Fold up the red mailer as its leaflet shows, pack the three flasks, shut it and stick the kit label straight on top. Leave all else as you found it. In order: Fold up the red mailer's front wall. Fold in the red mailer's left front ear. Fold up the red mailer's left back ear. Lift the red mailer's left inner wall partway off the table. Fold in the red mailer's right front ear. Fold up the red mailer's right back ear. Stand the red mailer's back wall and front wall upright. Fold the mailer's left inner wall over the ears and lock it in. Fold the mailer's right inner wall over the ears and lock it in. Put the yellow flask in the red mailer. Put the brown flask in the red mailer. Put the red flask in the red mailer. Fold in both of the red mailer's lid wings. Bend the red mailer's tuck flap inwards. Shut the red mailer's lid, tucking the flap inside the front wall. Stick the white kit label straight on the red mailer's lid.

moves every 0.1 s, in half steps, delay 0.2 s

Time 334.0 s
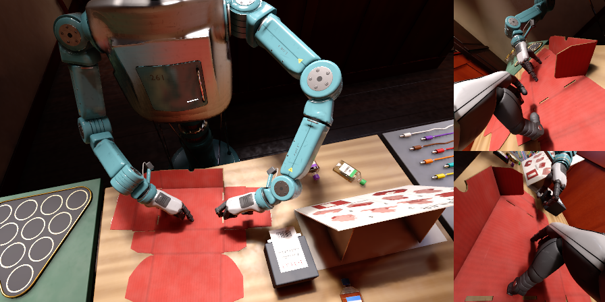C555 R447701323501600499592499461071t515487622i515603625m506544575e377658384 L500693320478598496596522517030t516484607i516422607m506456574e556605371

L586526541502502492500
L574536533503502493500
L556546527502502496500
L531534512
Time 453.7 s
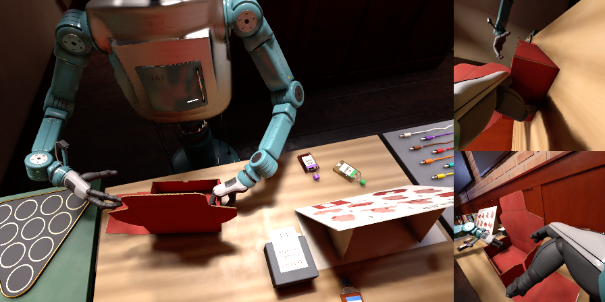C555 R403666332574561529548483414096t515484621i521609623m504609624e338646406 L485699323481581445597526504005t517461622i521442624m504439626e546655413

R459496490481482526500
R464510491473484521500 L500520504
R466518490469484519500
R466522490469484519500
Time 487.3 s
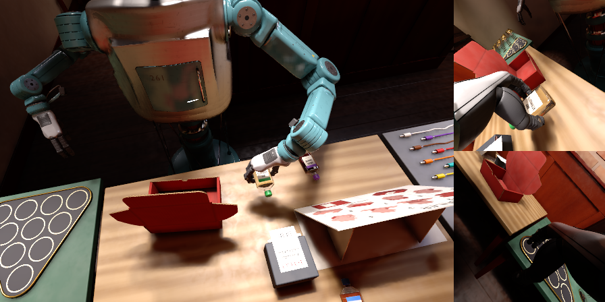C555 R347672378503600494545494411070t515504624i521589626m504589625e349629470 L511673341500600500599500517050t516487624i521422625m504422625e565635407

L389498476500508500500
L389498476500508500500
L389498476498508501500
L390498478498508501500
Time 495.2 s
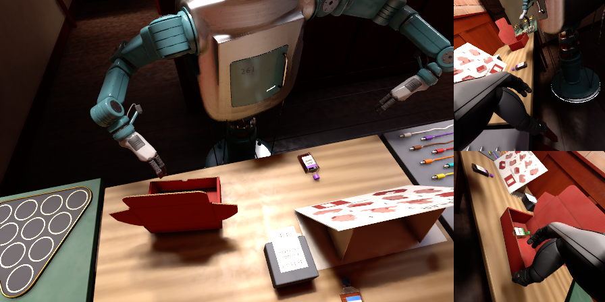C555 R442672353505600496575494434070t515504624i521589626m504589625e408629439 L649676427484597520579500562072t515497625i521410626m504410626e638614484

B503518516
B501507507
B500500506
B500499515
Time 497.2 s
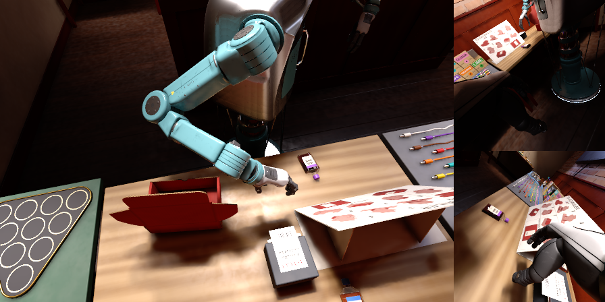C555 R534672330506600500600494504070t515504624i521589626m504589625e450629372 L632676527475597503514500599072t515497625i521410626m504410626e586614562

B501499527
B501500516
hold
hold
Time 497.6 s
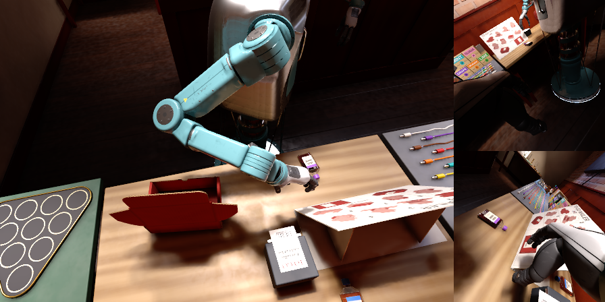C555 R542672331506600501599494511070t515504624i521589626m504589625e457629366 L626676535474597502507500600072t515497625i521410626m504410626e576614568

hold
hold
hold
R473474479499498505500e503504501
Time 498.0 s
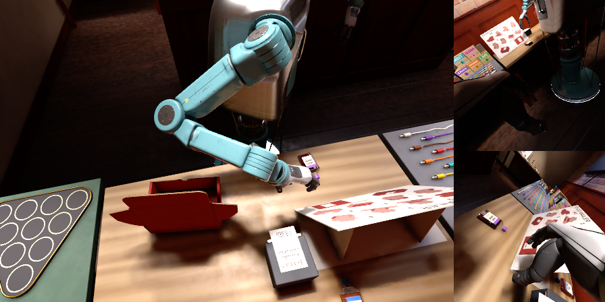C555 R542672331507600501599493511070t515504624i521589626m504589625e457629366 L626676535474597502507500600072t515497625i521410626m504410626e577614568

R446446458499496510500e505508497
R436436448499494510500e502498485
R441440442499494510500e497482469
R458448427498498508500e509486450
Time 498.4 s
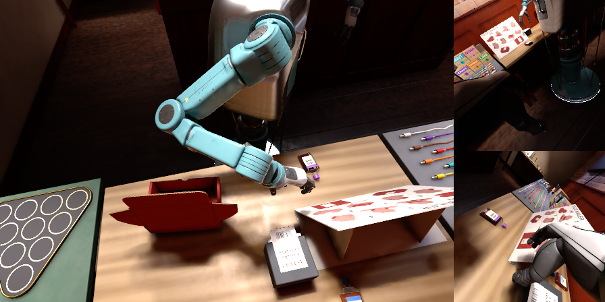C555 R533663324502600500599498514070t515504624i521589626m504589625e458629365 L626676535474597502507500600072t515497625i521410626m504410626e576614568

R478456413496500505500e524496436
R489462404495500503500e527490430
R494468401492500502500
R504480399491500501500
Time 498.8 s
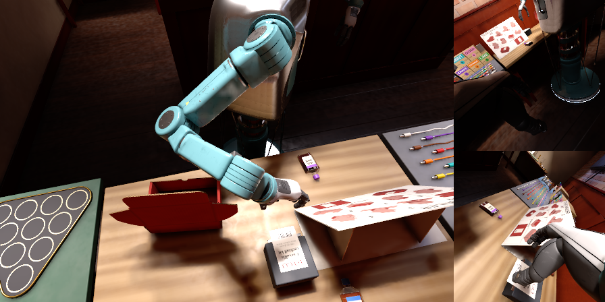C555 R527653307498600498599502515070t515504624i521589626m504589625e462627352 L626676535474597502507500600072t515497625i521410626m504410626e576614568

R516490399491502501500
R519496397491502501500
R525500398490502499500
R544510410489502497500
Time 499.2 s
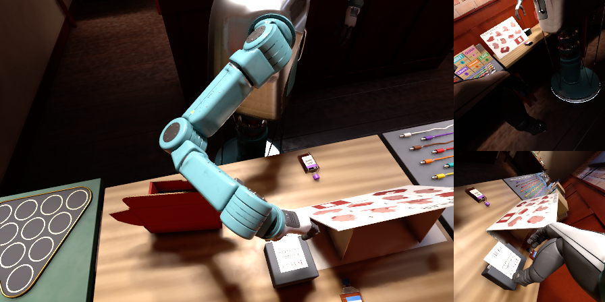C555 R529650285498600492599503514070t515504624i521589626m504589625e469622337 L626676535474597502507500600072t515497625i521410626m504410626e576614568

R563522422489502497500
R571528429487502498500
R576530433487500498500e552476454
R576538444489500497500
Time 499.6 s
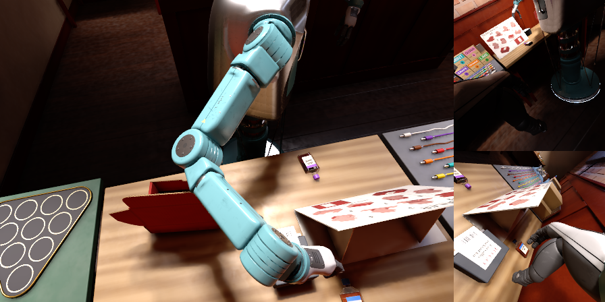C555 R541654267499599486599503513070t515504624i521589626m504589625e480618326 L626676535474597502507500600072t515497625i521410626m504410626e576614568

R577548458491500496500
R579560476491500496500
R578570490491500496500
R578574497491500496500
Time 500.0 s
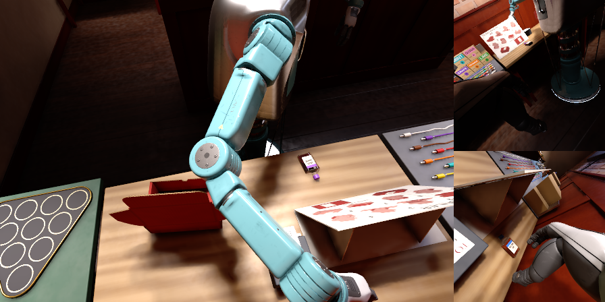C555 R557663257501598479599502513070t515504624i521589626m504589625e492614318 L626676535474597502507500600072t515497625i521410626m504410626e576614568

R576576498491500496500
R567584499493500497500
R558586502495500496500
R536558506
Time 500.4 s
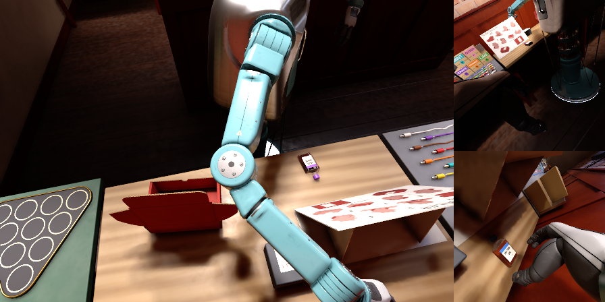C555 R572679256502596474599501513070t515504624i521589626m504589625e503618316 L626676535474597502507500600072t515497625i521410626m504410626e577614568

R515524505
hold
R501502502
R501506502t500504500i500499500m500497500
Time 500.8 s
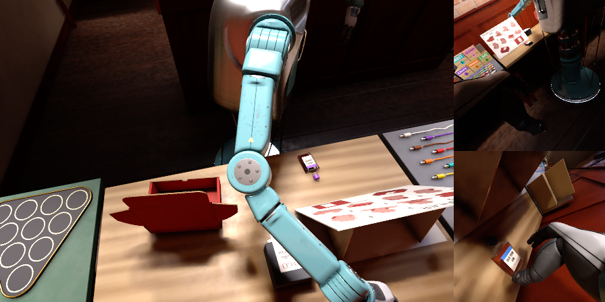C555 R577686257504596473599500513070t515504624i521589626m504589625e507623317 L626676535474597502507500600072t515497625i521410626m504410626e576614568

R501528502t500506500i500497500m500495500
R498554501m500495500
R500558500t500505500i500497500m500495500
R500548500t500505500i500497500m500495500
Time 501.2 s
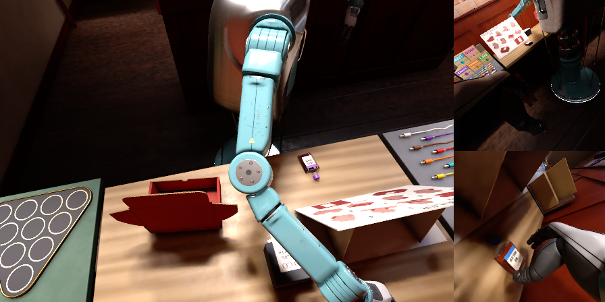C555 R577694257504596473599500513062t515509624i521587626m504585625e510626318 L626676535474597502507500600072t515497625i521410626m504410626e576614568

R500532500i500496500m500495500
R500520500t500504500i500496500m500495500
Rt500499500i500496500m500495500
R500504500i500496500m500500499
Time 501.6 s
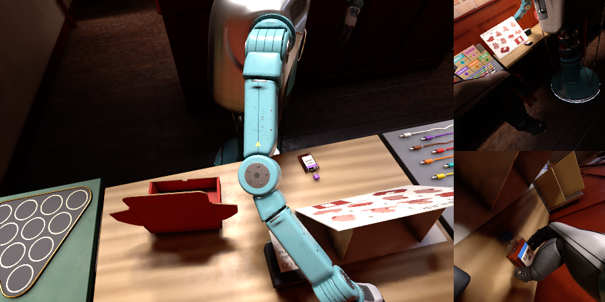C555 R577700257504596473599499513054t515513624i521583626m504580625e515630320 L626676535474597502507500600072t515497625i521410626m504410626e576614568

Ri500495500m500501500
Ri500495500
Rt500501500i500499499
Rt501510499i500496499m500497499
